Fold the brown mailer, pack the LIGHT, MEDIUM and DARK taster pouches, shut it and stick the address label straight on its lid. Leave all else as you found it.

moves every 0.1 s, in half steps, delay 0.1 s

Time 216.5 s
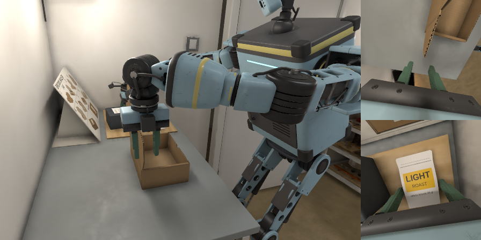C523 R424626565480598493468500595089e509552578 L481582382503600501595497532040e554534366

hold
hold
hold
hold
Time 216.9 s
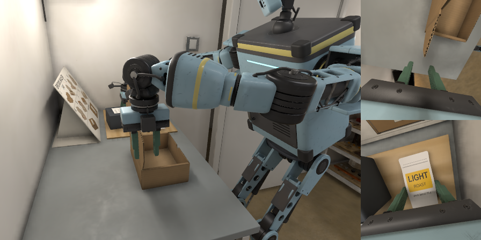C523 R424626565480598493468500595067e509552578 L481582382503600501595497532040e554534366

hold
hold
R501474501500500500497
R500442500500500500497
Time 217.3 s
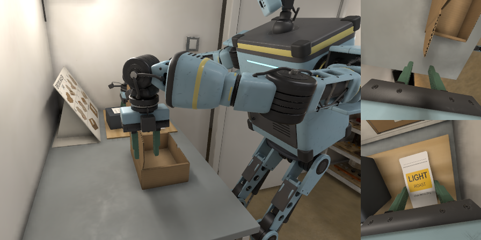C523 R424625565480598493468500595064e509552578 L481582382503600501595497532040e554534366

R502408493
R511394482
R532406458
R550436430
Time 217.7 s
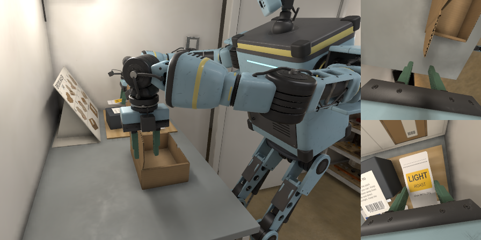C523 R426605562480598493468500595064e511545583 L481582382503600501595497532040e554534366

R564468412
R571490403
R573500399500500497500e507494507
R571500397
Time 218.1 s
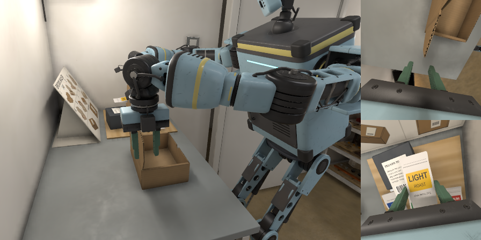C523 R440599543480598493468500595064e516542589 L481582382503600501595497532040e554534366

R573500399
R574502397
R574500397500500500500
R573500399
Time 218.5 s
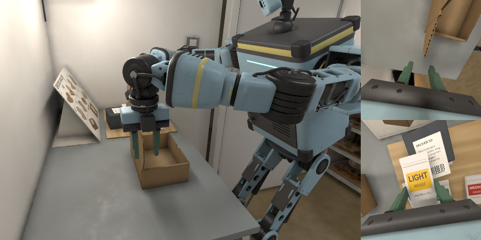C523 R456599521480598493468500595064e515543587 L481582382503600501595497532040e554534366

R571498400e467512457
R570498398e461512449
R563500394e456518434
R555504391e453524419
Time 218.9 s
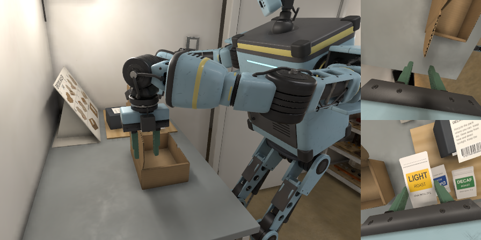C523 R472598499480598493468500595064e508546579 L481582382503600501595497532040e554534366

R545504386500498500500e453524407
R537508383e457524393
R530508381e463520388
R530508381
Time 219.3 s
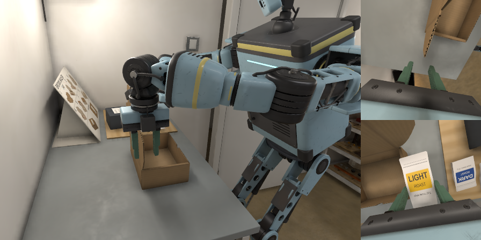C523 R481599474480598493468500595064e498551559 L481582382503600501595497532040e554533366

R530508381
R528506380
R528508380
R527508384e505500384
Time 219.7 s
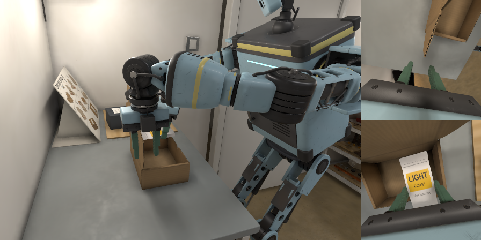C523 R488601448481598493468500595064e494555533 L481582382503600501595497532040e554534366

R524506405
R517504430
R509502462
hold
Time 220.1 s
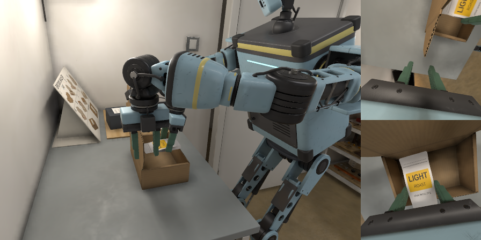C523 R493603430481598493468500595064e496555512 L481582382503600501595497532040e554534366

hold
R499500501
R499506499
R496540496501500501500
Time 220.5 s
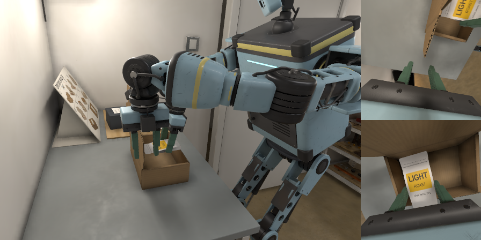C523 R493602429481598493468501595064e496555510 L481582382503600501595497532040e554534366

R492576494
R490594492500502500500
R489588491e515534492
R492564494
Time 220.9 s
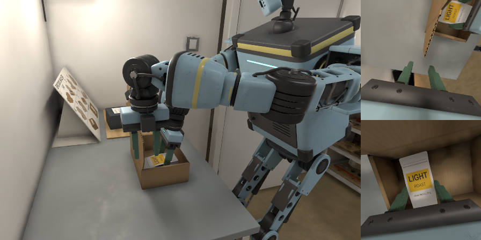C523 R491618428481598494469500595064e499562509 L481582382503600501595497532040e554534366

R492538497500500500528
R494518500
hold
R500502500
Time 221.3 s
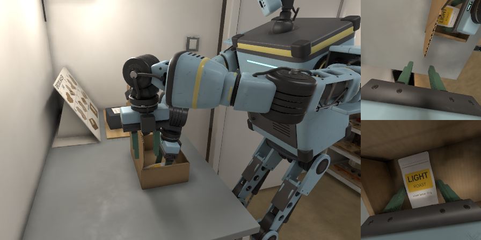C523 R490626427481598494469500595088e500565508 L481582382503600501595497532040e554534366

hold
hold
R503470500 L500500500
R506436503
R504404510
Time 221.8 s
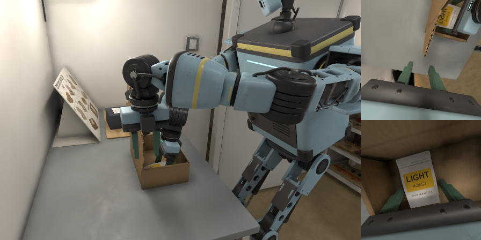C523 R490624427481598494469500595092e500565508 L481582382503600501595497532040e554534366

R502392523e476448522
R490412558
R477446597
R468476619500502500500
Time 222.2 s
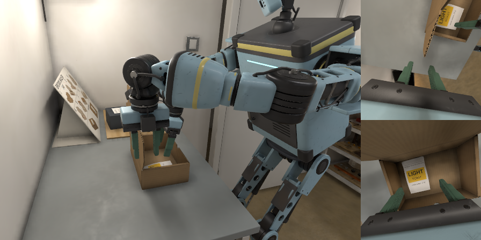C523 R490603433480598493468500595092e495555514 L481582382503600501595497532040e554533366

R465492624500502500506e496490623
R465500624e506488625
R465500624e516488621
R466500626501502499500e526486620
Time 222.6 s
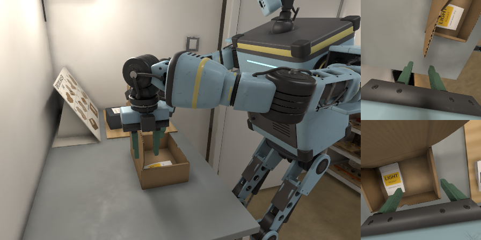C523 R482600459480598493469500595098e494553540 L481582382503600501595497532040e554534366

R467498624
R470498625
R477500626500500497500
R481500628
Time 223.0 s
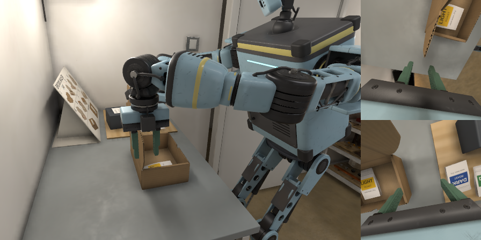C523 R474600486480598494470500595098e501550566 L481582382503600501595497532040e554533366

R486500627500502500500
R487500625
R487500628500502500500
R487500628
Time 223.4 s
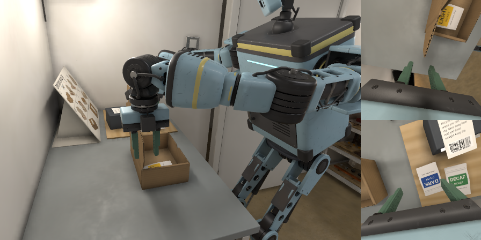C523 R471600514480598494470500596098e516544587 L481582382503600501595497532040e554534366

R488502627
R488500627
R486500627499502499500
R486502627
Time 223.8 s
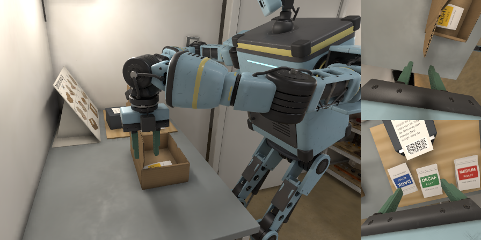C523 R468600542480598494471500596098e532536601 L481582382503600501595497532040e554534366

R488506627
R489522621e539484519
R489540613
R490550587501502501500
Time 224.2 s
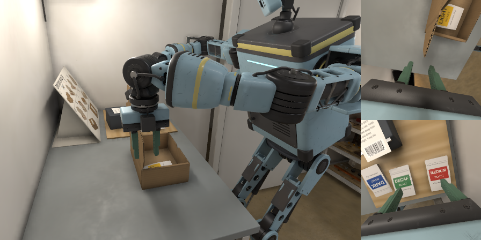C523 R464602569481598494472501596098e542529606 L481582382503600501595497532040e554534366

R496548561
R497528530
hold
hold
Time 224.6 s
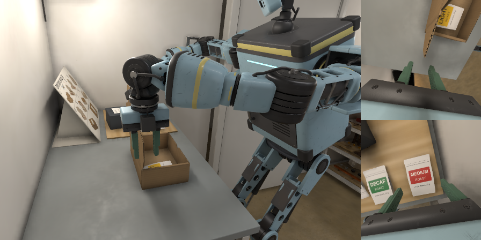C523 R463611583480598494472500596098e544530607 L481582382503600501595497532040e554534366

hold
R497542497
R494578497500500500494
R494572500
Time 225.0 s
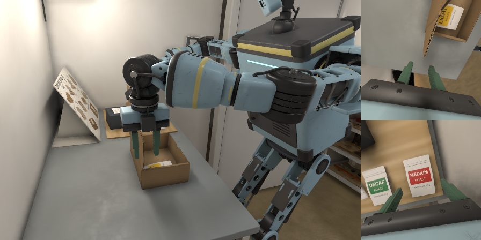C523 R463614583480598494472500596098e542530606 L481582382503600501595497532040e554533366

R497542500
R501520499
hold
hold
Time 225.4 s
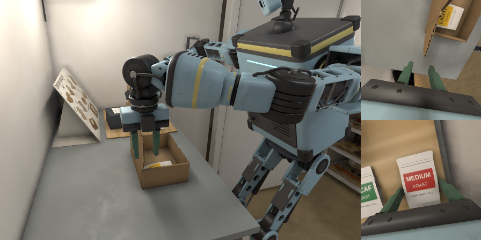C523 R462625583480598494472500596092e538534605 L481582382503600501595497532040e554533366

R500502503500502500470
hold
hold
hold
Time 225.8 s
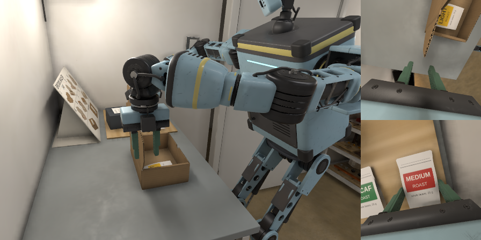C523 R462625583480598494473500596080e538534605 L481582382503600501595497532040e554534366

hold
hold
hold
hold
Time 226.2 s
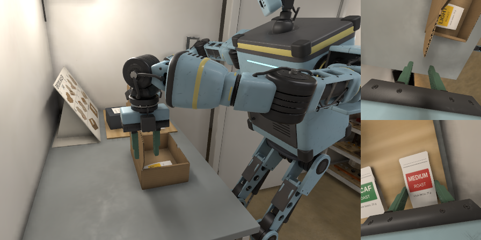C523 R462625583480598494473500596065e538534605 L481582382503600501595497532040e554534366

R500502500
R500496500501500499496
R500472500
R500438497
R502404490
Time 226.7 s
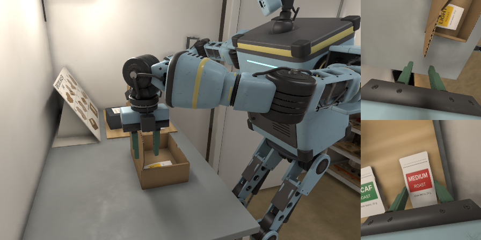C523 R462623583480598495473500596064e539533605 L481582382503600501595497532040e554534366

R504390478
R508410441500498500500
R514442403
R518472381
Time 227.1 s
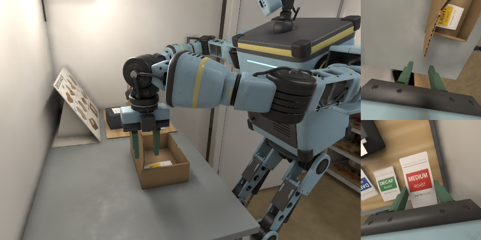C523 R463602577480598495473499596063e544528607 L481582382503600501595497532040e554533366

R520492374499498499500
R520500371
R520498371500498500500
R520498371
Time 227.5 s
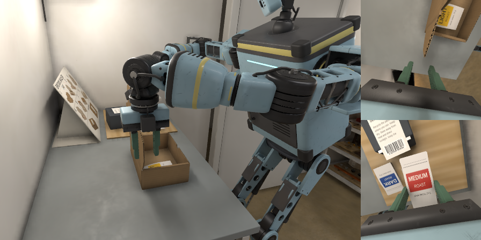C523 R468599550480598494472500596063e536532604 L481582382503600501595497532040e554534366

R520498371500498500500e426536448
R520498371e422534438
R519498372500498500500e421534428
R520500371e423536419
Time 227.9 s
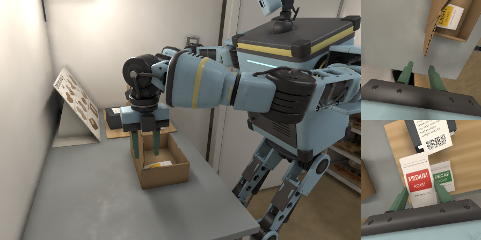C523 R472598522480598494471500596063e521541593 L481582382503600501595497532040e554533366

R520500371500498500500e425536406
R521502372e431532398
R521506372500498500500e438530391
R521506372499498501500e447526386
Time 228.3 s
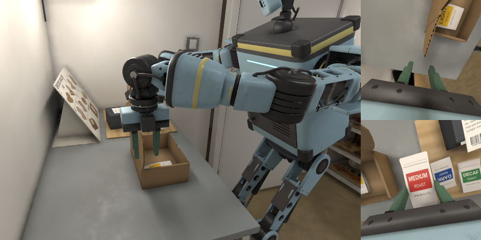C523 R478598494481598494470500595063e505548573 L481582382503600501595497532040e554534366

R524512372e457524382
R523512374499498501500
R523512376
R520510398
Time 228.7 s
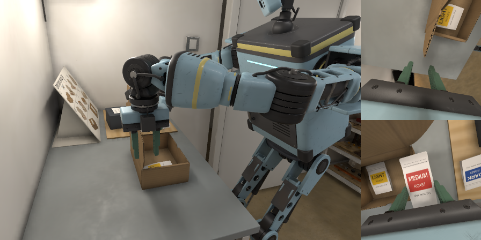C523 R483600466481598493469500595063e495553547 L481582382503600501595497532040e554533366

R515506424
R506502459
R502502487500500500500
R500500500
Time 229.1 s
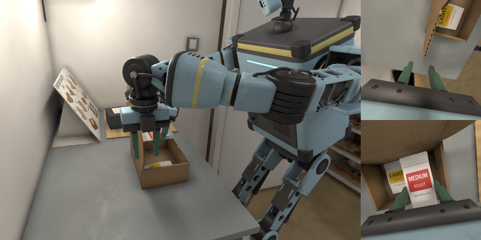C523 R486602449481598493469500595063e494556530 L481582382503600501595497532040e554534366

hold
R500506500
R496540498
R490576498e508526500
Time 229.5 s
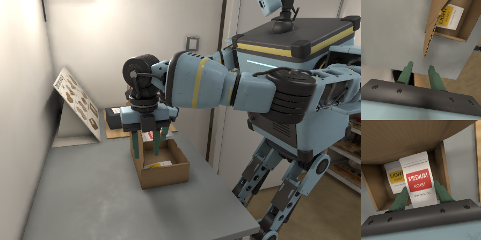C523 R486602449481598493469500595063e494556530 L481582382503600501595497532040e554534366

R487594498
R487588495
R492568497
R492540497500500500529
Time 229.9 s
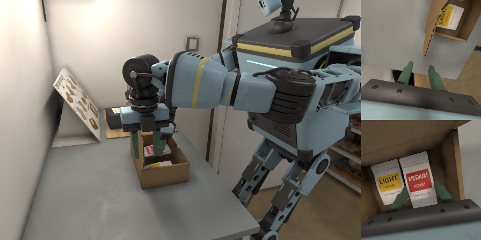C523 R484620448481598494469500595063e497563530 L481582382503600501595497532040e554534366

R494516500
R500506500
hold
R500500500
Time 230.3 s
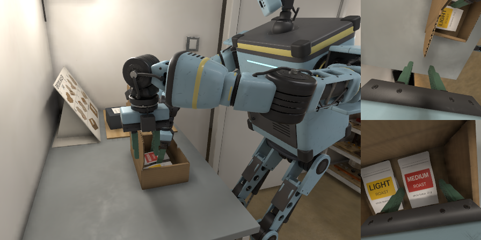C523 R483626448481598494469500595092e498566529 L481582382503600501595497532040e554534366

hold
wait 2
R503470500
R504436502
R504406510e482454513
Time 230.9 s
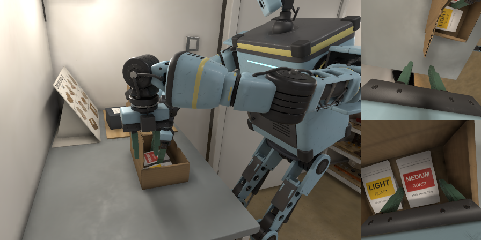C523 R483624448481598494469500595092e497565529 L481582382503600501595497532040e554534366

R503394524500498500506e482446525
R492410559500496500500e489454559
R479444595500496500500e501468593
R469476617501496499500e515478614
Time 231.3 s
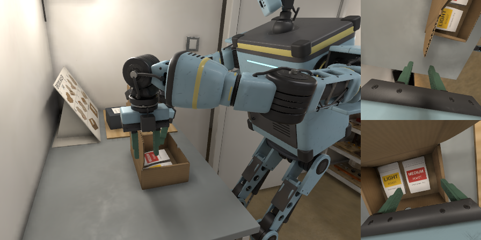C523 R483603454480598493467500594098e494555536 L481582382503600501595497532040e554534366

R466490623501496499500e526480617
R467500624501496499500e536482616
R467500622499496499500e544480611
R469500623499496499500e552476607
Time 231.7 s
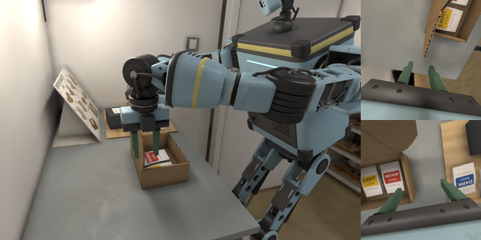C523 R475600480480598493464500593098e499551561 L481582382503600501595497532040e554534366

R469502623500496500500
R469518620500496500500
R472534609501496499500
R481550577
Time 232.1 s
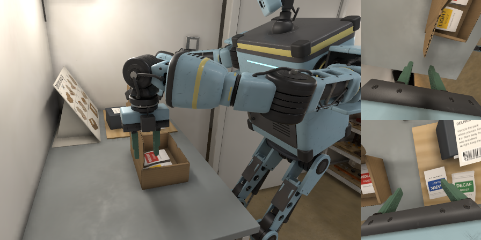C523 R468601507481598491461501592098e511546582 L481582382503600501595497532040e554534366

R490556542500498500500
R495538515
R498512504
hold
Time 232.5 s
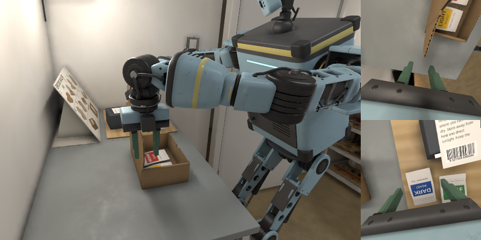C523 R465611518481598491459500591098e517546588 L481582382503600501595497532040e554534366

hold
R503540497
R506576495500500500494
R504572496
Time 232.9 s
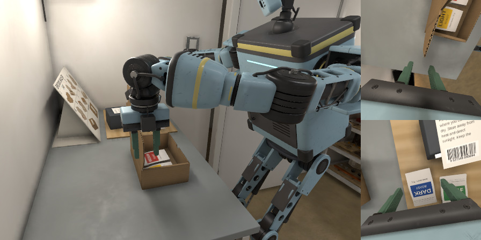C523 R465614518481598491459500591098e516547588 L481582382503600501595497532040e554534366

R500544497
R500520500
hold
hold
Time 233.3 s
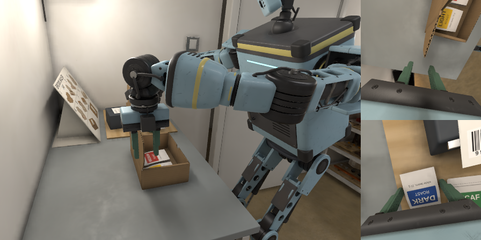C523 R466625517481598491459500591092e516552586 L481582382503600501595497532040e554534366

R500502500501500501469
hold
hold
hold
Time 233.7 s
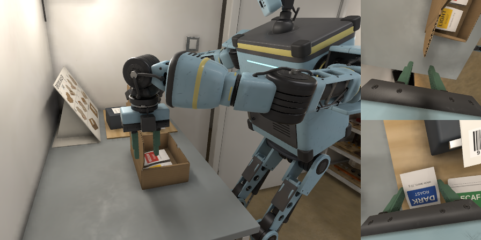C523 R466625517481598491459500591079e516552586 L481582382503600501595497532040e554534366

hold
hold
hold
hold
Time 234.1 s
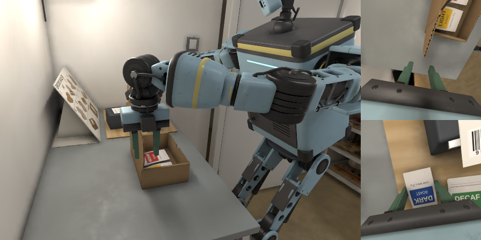C523 R466625517481598491459500591065e516552586 L481582382503600501595497532040e554534366

hold
R501476501501500499497e497484503
R500444500
R499408493500502500500
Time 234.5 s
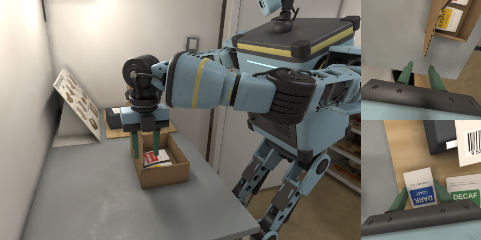C523 R466622517481598492459500591064e516550586 L481582382503600501595497532040e554534366

R502394485
R505404455500504500500
R508430422500504500500
R508462396500504500500e442508428
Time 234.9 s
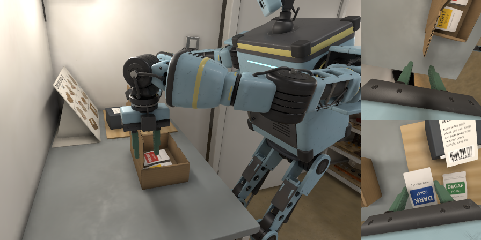C523 R467601511481598492462500592064e514545586 L481582382503600501595497532040e554534366

R511486384
R514498382501504501500
R518502383
R521504383500504500500
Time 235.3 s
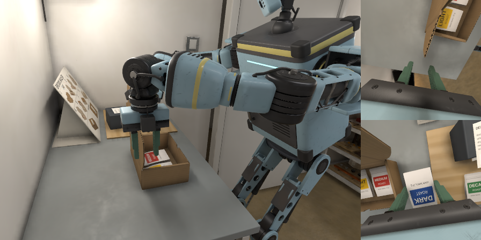C523 R470598486481598493464500593064e502549568 L481582382503600501595497532040e554534365

R524508384500504500500e468514394
R524510384499504501500e474510391
R525508382499504501500e482510389
R525510385e491512386
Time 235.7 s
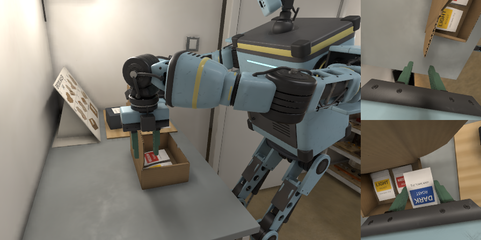C523 R475600461481598493467500594064e494552544 L481582382503600501595497532040e554533366

R522506388499502501500e499506390
R520508406e504504407
R515506430
R507504464
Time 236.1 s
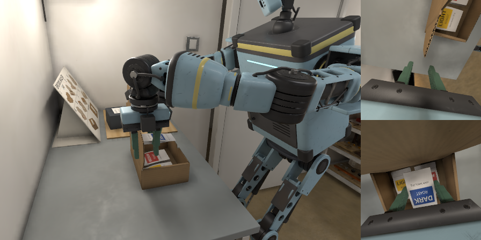C523 R480601438480598494468500595064e494554521 L481582382503600501595497532040e554533366

R503500489
R500500500
hold
hold
hold
